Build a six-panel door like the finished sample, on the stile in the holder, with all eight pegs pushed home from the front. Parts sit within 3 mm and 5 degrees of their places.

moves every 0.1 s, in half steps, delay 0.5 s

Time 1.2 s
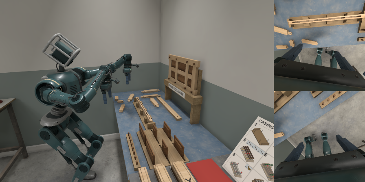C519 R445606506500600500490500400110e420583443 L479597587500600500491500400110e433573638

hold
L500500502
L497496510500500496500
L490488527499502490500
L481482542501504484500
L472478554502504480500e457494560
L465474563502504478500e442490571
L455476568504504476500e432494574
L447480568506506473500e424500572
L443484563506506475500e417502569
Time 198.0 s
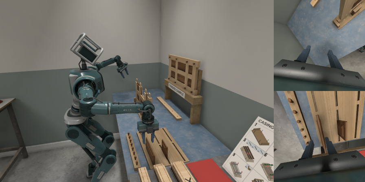C519 R514644435499600500598501521038e439581427 L467603674537591520440539431059e381578689

R500526500
hold
hold
R500500500
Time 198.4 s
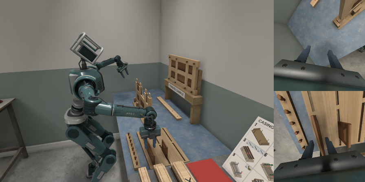C519 R514655435499600500598501521033e442581428 L467603674537591520440539431059e381578689

R500500500500500500473
hold
hold
hold
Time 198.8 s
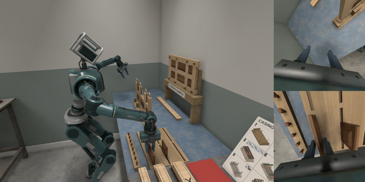C519 R514659435499600500598501521027e443581429 L467603674537591520440539431059e381578689

hold
hold
R500492500
R500478500
R500458500
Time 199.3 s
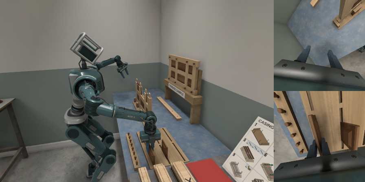C519 R514659435499600500598501521015e443581429 L467603674537591520440539431059e381578689

R500440500
R500442500
R500460500
R500480500
hold
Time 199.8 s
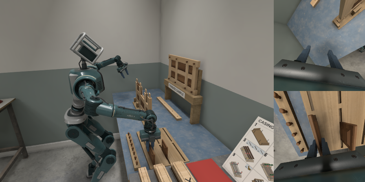C519 R514654435499600500598501521015e442581428 L467603674537591520440539431059e381578689

hold
hold
R495492510
R490482521
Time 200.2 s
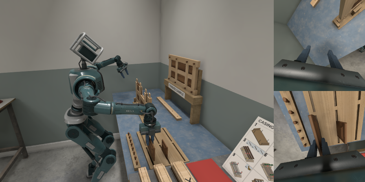C519 R514646435499600500598501521015e440580428 L467603674537591520440539431059e381578689

R479472540
R471466559
R464460577
R461454587
R460450596
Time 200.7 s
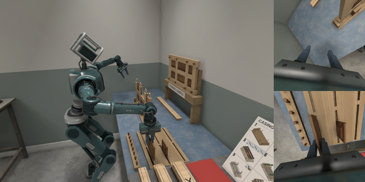C519 R513645437499600500598501521015e440580427 L467603674537591520440539431059e381578689

R464450599
R468450601
R472450601
R474450602
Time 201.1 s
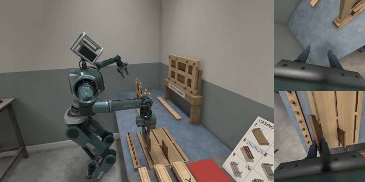C519 R507637450499600500598501521015e436580426 L467603674537591520440539431059e381578689

R474450604e548470522
R476450602
R476448602
R478450602
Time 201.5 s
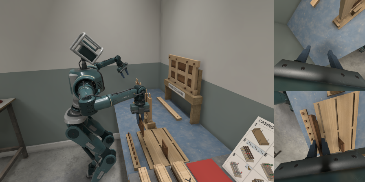C519 R500627470499600500598501521015e440578428 L467603674537591520440539431059e381578689

R480450602
R482450604
R486450603e559448565
R490450603
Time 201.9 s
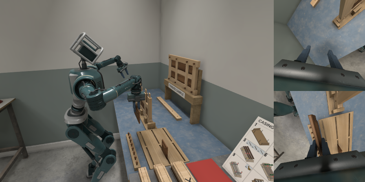C519 R495616491499600500598501521015e452572434 L467603674537591520440539431059e381577689

R496450605
R502452604
R510452603e542458593
R520454603502500498500e532458596
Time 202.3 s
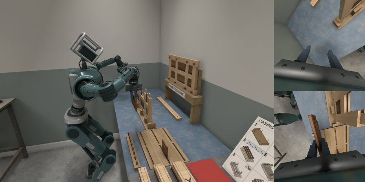C519 R490606513499600499598501521015e465562446 L467603674537591520440539431059e381577689

R532454600e526464598
R546460595e522474599
R560464591e518480601
R569468587e512486603
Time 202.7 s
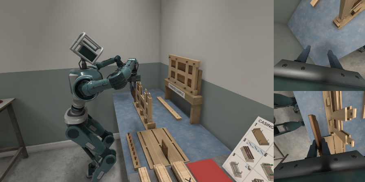C519 R490596535499600499598501521015e476553465 L467603674537591520440539431059e381577689

R571470581e506492604
R562476567e499498590
R548486552e496500577
R530502530
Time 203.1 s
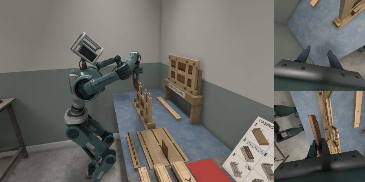C519 R498587556499600500598501521015e481546487 L467603674537591520440539431059e381578689

R515514511
R506514500
R504508498
hold
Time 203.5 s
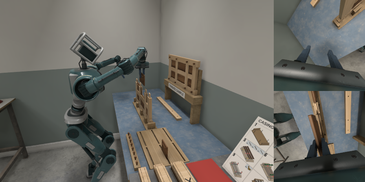C519 R511581572499600500598501521015e481545507 L467603674537591520440539431059e381578689

R500502500
hold
hold
hold
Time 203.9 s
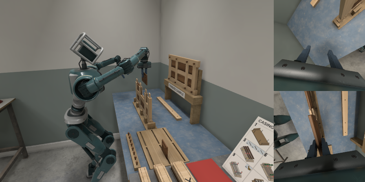C519 R514583574500600500598500521015e482547509 L467603674537591520440539431059e381578689

R488512495502498500500
R477524492504498498500
R481524493
R494516498502500500500
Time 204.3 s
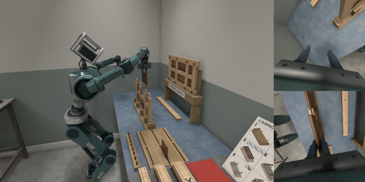C519 R514584574500600500598500521015e482547509 L467603674537591520440539431059e381578689

R500518500
R500526500
R500536500
R500540500
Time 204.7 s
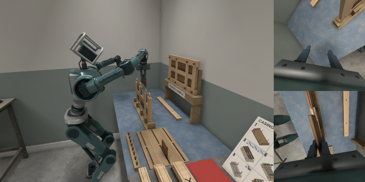C519 R511588573501600502598498522015e483548504 L467603673537591520440539431059e381578689

R500534500e504508494
R500522500
R500516500
R500518500
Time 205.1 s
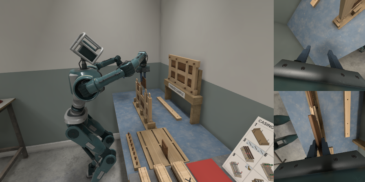C519 R511593573501600502598499522015e484551503 L467603674537591520440539431059e381578689

R502514498
hold
hold
R500492498
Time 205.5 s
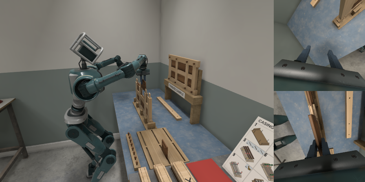C519 R510598574502600502598498522016e485552502 L467603674537591520440539431059e381578689

R500476498
R500464500
R500462500
R500464502
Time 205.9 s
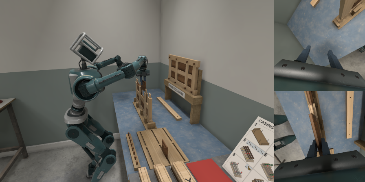C519 R511599574501600502598498522016e485553502 L467603674537591520440539431059e381578689

R500466500
R498472500
R498478500
hold
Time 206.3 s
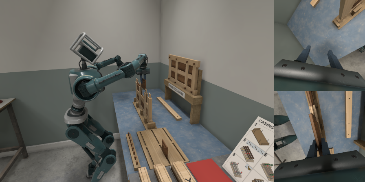C519 R511594573501600502598499522015e484551503 L467603674537591520440539431059e381578689

hold
hold
R500498498506500504500
R500498498515500507500
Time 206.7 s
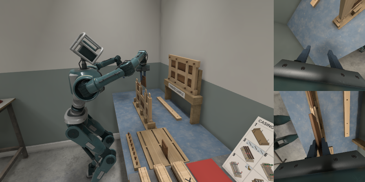C519 R511588573501600502598499522015e483549504 L467603674537591520440539431059e381578689

R502502498512502505500
R500508498
R498518502e502502496
R500526500e502504496
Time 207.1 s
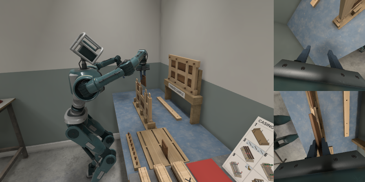C519 R510587573499600505598500522015e483549503 L467603674537591520440539431059e381578689

R502536500
R500540500
R500532500
R500522500
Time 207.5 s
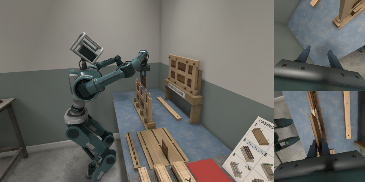C519 R510589573498600509598500521015e484551500 L467603674537591520440539431059e381577689

R500516500
R500514500
R500508500
hold
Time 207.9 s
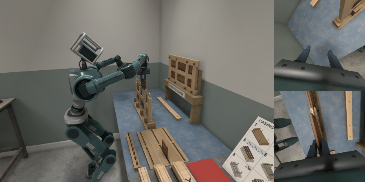C519 R511597573498600509598500521015e485554499 L467603674537591520440539431059e381578689

hold
R500512500
R500530500
R500564500e507522493
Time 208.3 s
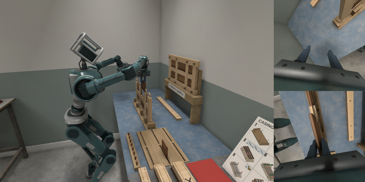C519 R510600573498600509598500521015e486555498 L467603674537591520440539431059e381578689

R500584500
R500568498
R500534498
R500512500
R500510500
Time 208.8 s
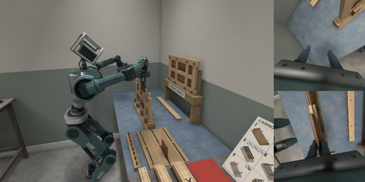C519 R511604573498600509598500521015e486558498 L467603674537591520440539431059e381578689

R500512500
R500512500
hold
hold
